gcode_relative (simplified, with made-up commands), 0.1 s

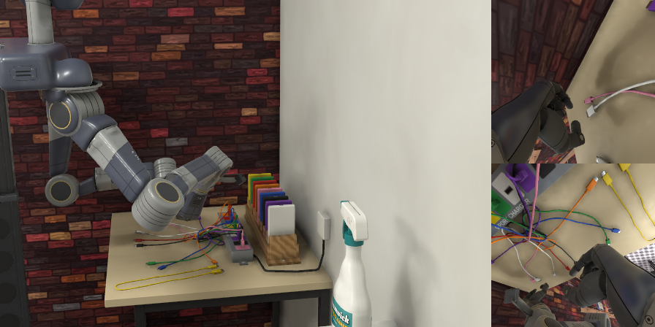R 374 -17 133, -20 94 -27, -25 -31 -92, 10, tips 15 29 124, 15 64 125, 7 43 74, -10 40 66, -22 39 60. L 300 231 33, -46 19 -87, -22 -97 -9, 13, tips 18 -27 106, 17 -67 108, 6 -43 75, -10 -40 66, -21 -39 59. Base. Camera -72 -1752 739, 34 91 -26, 94 -35 -1

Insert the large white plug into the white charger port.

T1 G91 G1 X0.0 Y0.0 Z0.0 A0.0 B0.0 C0.0 S9.6
T2 G91 G1 X-3.6 Y2.3 Z-7.5 A0.5 B1.9 C-1.1 S13.0
